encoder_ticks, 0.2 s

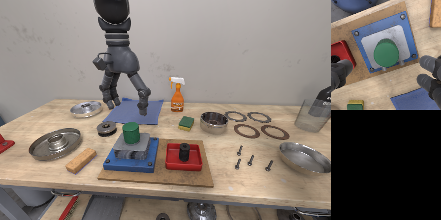R joints 143 7 -101 107 -68 49 126, 530 163 237, 0 0 -100, 38 92 0, 98, tips 0 -61 177, 15 59 179, -15 60 178. Torso joints 468. Camera 145 5 432, 88 7 -47, 8 -100 0
3679,2132,895,3263,1274,2608,3484,98,0,-61,177,15,59,179,-15,60,178,468

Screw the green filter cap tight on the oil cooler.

3690,2131,884,3261,1285,2616,3484,100,0,-62,177,15,60,179,-15,61,178,468
